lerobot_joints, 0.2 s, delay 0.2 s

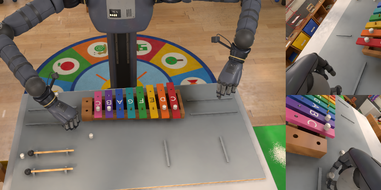R joints 70 55 -82 90 102 -51 -41, 554 -220 23, 0 0 -100, 40 92 0, 6, tips 15 32 124, 16 62 125, 7 44 74, -10 41 66, -21 39 59. L joints 107 79 -110 102 101 -50 -14, 521 375 140, 0 0 -100, -84 55 0, 14, tips 15 -27 124, 15 -68 126, 6 -43 74, -10 -40 66, -22 -39 59. Torso joints 634. Camera 1476 -10 1104, -70 6 -71, 7 100 1
{"right_j1.pos": 69.7, "right_j2.pos": 54.7, "right_j3.pos": -82.2, "right_j4.pos": 89.9, "right_j5.pos": 102.2, "right_j6.pos": -50.9, "right_j7.pos": -41.5, "right_grip.pos": 6, "right_thumb_x.pos": 15.4, "right_thumb_y.pos": 31.9, "right_thumb_z.pos": 123.7, "right_index_x.pos": 15.8, "right_index_y.pos": 61.6, "right_index_z.pos": 124.8, "right_middle_x.pos": 6.5, "right_middle_y.pos": 43.6, "right_middle_z.pos": 73.6, "right_ring_x.pos": -9.9, "right_ring_y.pos": 40.7, "right_ring_z.pos": 65.6, "right_little_x.pos": -21.0, "right_little_y.pos": 39.4, "right_little_z.pos": 59.4, "left_j1.pos": 107.2, "left_j2.pos": 79.0, "left_j3.pos": -110.2, "left_j4.pos": 102.3, "left_j5.pos": 100.8, "left_j6.pos": -50.0, "left_j7.pos": -14.0, "left_grip.pos": 15, "left_thumb_x.pos": 15.1, "left_thumb_y.pos": -26.6, "left_thumb_z.pos": 124.0, "left_index_x.pos": 14.8, "left_index_y.pos": -67.9, "left_index_z.pos": 125.7, "left_middle_x.pos": 5.9, "left_middle_y.pos": -43.4, "left_middle_z.pos": 74.1, "left_ring_x.pos": -9.6, "left_ring_y.pos": -40.2, "left_ring_z.pos": 66.0, "left_little_x.pos": -21.7, "left_little_y.pos": -39.2, "left_little_z.pos": 59.3, "t1.pos": 634.1}

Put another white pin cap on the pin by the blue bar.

{"right_j1.pos": 70.4, "right_j2.pos": 54.9, "right_j3.pos": -82.0, "right_j4.pos": 90.4, "right_j5.pos": 102.1, "right_j6.pos": -51.5, "right_j7.pos": -40.8, "right_grip.pos": 0, "right_thumb_x.pos": 15.4, "right_thumb_y.pos": 40.9, "right_thumb_z.pos": 121.0, "right_index_x.pos": 16.6, "right_index_y.pos": 52.8, "right_index_z.pos": 122.2, "right_middle_x.pos": 6.6, "right_middle_y.pos": 43.7, "right_middle_z.pos": 68.4, "right_ring_x.pos": -9.9, "right_ring_y.pos": 40.7, "right_ring_z.pos": 61.4, "right_little_x.pos": -20.2, "right_little_y.pos": 40.0, "right_little_z.pos": 55.0, "left_j1.pos": 107.2, "left_j2.pos": 79.0, "left_j3.pos": -110.2, "left_j4.pos": 102.3, "left_j5.pos": 100.8, "left_j6.pos": -50.0, "left_j7.pos": -14.0, "left_grip.pos": 15, "left_thumb_x.pos": 15.3, "left_thumb_y.pos": -26.5, "left_thumb_z.pos": 124.1, "left_index_x.pos": 14.6, "left_index_y.pos": -67.9, "left_index_z.pos": 125.7, "left_middle_x.pos": 5.8, "left_middle_y.pos": -43.5, "left_middle_z.pos": 74.3, "left_ring_x.pos": -9.6, "left_ring_y.pos": -40.2, "left_ring_z.pos": 66.1, "left_little_x.pos": -21.3, "left_little_y.pos": -39.3, "left_little_z.pos": 58.5, "t1.pos": 634.2}
